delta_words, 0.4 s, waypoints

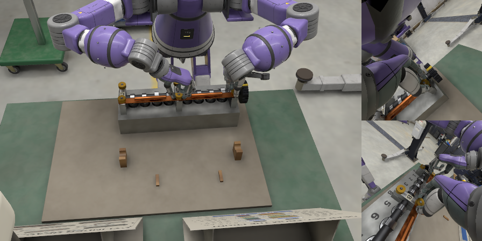R 2 845 838, 0 100 0, 98 0 20, 19, tips 15 30 124, 24 65 125, 6 64 125, -10 43 56. L 187 843 859, 0 100 0, -9 0 -100, 16, tips 21 -29 124, 24 -61 126, 6 -59 125, -11 -43 56. Base. Camera 1001, 1 76 65, 100 -1 0

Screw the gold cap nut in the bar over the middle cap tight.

R right 0 cw 13 tipleft 1 close 15t501507498i499496499m500497499r500500500 L tipaway 0 close 15t492474490i496518493m500510495r500500500 B500500500
